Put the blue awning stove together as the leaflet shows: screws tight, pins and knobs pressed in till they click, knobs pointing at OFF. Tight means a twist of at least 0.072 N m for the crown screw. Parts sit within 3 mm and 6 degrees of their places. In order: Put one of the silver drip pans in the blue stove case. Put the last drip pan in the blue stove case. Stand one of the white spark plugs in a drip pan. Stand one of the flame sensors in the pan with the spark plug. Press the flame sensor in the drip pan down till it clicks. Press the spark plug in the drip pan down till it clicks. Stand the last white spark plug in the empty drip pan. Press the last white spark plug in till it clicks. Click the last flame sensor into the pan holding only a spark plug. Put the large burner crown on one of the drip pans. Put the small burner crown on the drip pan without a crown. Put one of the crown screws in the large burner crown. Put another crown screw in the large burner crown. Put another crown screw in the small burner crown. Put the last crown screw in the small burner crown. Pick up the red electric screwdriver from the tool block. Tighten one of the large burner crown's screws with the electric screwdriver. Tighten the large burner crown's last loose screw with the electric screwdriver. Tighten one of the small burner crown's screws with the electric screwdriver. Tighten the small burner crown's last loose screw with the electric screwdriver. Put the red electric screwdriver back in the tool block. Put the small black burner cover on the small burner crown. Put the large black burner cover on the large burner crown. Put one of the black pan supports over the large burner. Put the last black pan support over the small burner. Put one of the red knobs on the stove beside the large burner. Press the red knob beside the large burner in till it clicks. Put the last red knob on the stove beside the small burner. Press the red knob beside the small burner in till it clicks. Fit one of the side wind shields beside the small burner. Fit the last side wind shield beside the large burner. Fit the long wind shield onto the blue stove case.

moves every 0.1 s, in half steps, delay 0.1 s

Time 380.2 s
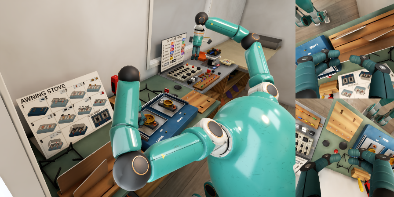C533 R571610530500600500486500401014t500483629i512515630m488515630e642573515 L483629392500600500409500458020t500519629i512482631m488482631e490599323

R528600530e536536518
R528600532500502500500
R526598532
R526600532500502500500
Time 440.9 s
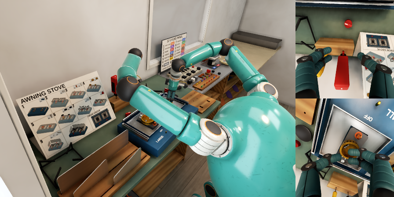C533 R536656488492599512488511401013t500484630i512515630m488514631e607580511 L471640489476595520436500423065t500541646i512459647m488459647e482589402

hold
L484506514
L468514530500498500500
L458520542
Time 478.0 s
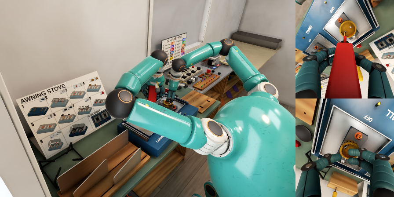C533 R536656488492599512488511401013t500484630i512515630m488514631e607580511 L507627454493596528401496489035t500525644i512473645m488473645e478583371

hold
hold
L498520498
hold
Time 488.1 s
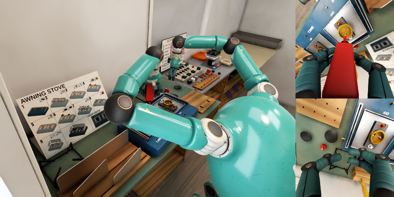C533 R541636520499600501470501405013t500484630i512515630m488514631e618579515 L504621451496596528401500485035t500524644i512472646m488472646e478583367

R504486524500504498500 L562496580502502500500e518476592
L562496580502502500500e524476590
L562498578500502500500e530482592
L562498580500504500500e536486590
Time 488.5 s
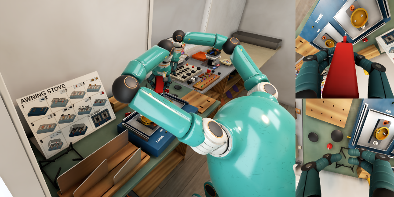C533 R542632526500600500466500406013t500484630i512515630m488514631e617579515 L517620468496596529401500487035t500524644i512472646m488472646e482578387

L560500576e540488582
L556500570502502498500e540492574
L544506556502502498500
R500500500 L530512540502502500500
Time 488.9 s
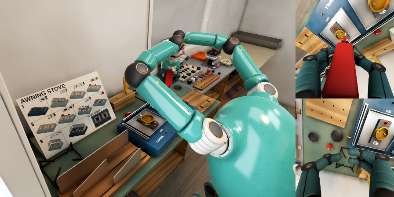C533 R542632526500600500466500406013t500484630i512515630m488514631e617579515 L532620486497596528401501489035t500524644i512472646m488472646e492575409

L514510520
L504502504
hold
hold
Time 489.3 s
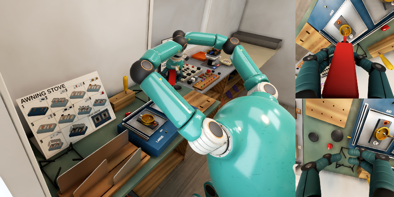C533 R542632526500600500466500406013t500484630i512515630m488514631e617579515 L535622490497596529401500489035t500524644i512472646m488472646e494576412

hold
L504502488
L506508476
L504510474
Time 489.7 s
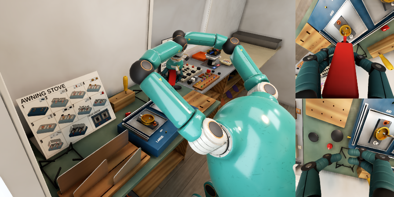C533 R542632527500600500466500406013t500484630i512515630m488514631e617579515 L535623489497596529401500489035t500524644i512472646m488472646e493576411

L504510480
L502510490
L500512496
L500514498
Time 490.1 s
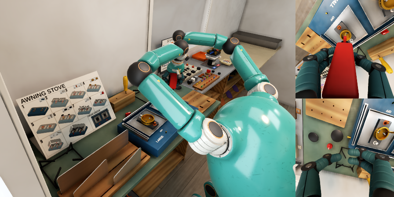C533 R542632526500600500466500406013t500484630i512515630m488514631e617579515 L536625485497596529401500489035t500524644i512472646m488472646e491576408

L500512500
L500506500
hold
hold
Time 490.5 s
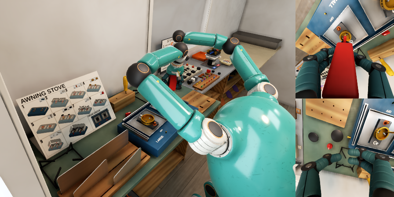C533 R542632526500600500466500406013t500484630i512515630m488514631e617579515 L536628485497596529401500489035t500524644i512472646m488472646e491577409

hold
hold
L502500500
L502502500
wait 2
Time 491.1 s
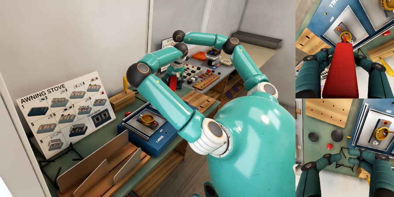C533 R542632526500600500466500406013t500484630i512515630m488514631e617579515 L536628485497596529401500489035t500524644i512472646m488472646e491578409

hold
hold
hold
L500502500
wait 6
L498498500
L496494502
hold
L498496504
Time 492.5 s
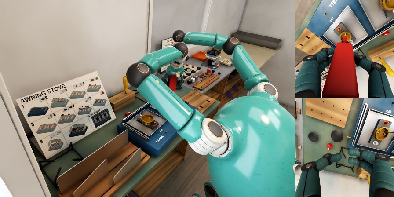C533 R542632526500600500466500406013t500484630i512515630m488514631e617579515 L535628485497596529401500489035t500524644i512472646m488472646e491578409

hold
L498496504
L498496504
hold
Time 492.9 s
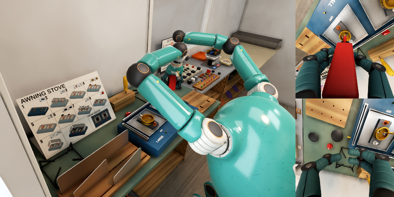C533 R542632526500600500466500406013t500484630i512515630m488514631e617579515 L535628486497596529401500489035t500524644i512472646m488472646e491578409

L500490500
L500480502
L500476510
L500478516
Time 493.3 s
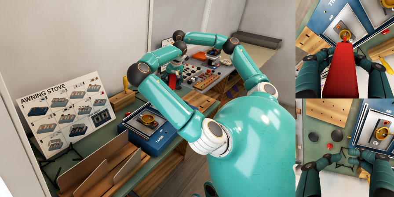C533 R542632526500600500466500406013t500484630i512515630m488514631e617579515 L535626486497596529401500489035t500524644i512472646m488472646e491577409

L500484512
hold
hold
hold
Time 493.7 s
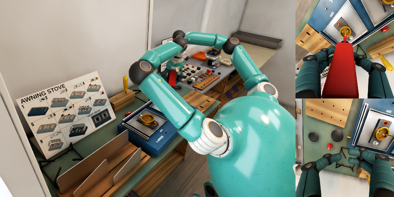C533 R542632526500600500466500406013t500484630i512515630m488514631e617579515 L535623488497596529401500489035t500524644i512472646m488472646e493576411

hold
L490504494
L482510486
L486514488
L494514496
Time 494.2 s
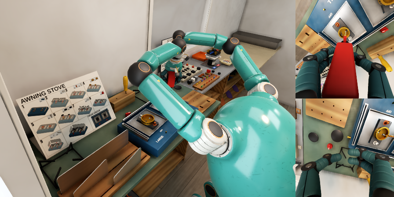C533 R542632526500600500466500406013t500484630i512515630m488514631e617579515 L533624487497596529401500489035t500524644i512472646m488472646e491577409

L500510502
L502504502
L504500502
L504498502
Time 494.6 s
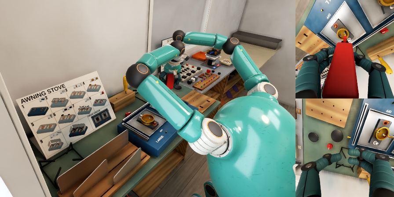C533 R542632527500600500466500406013t500484630i512515630m488514631e617579515 L532627487497596529401500489035t500524644i512472646m488472646e490578409

L504498504
L504498504
L504498504
L504496502
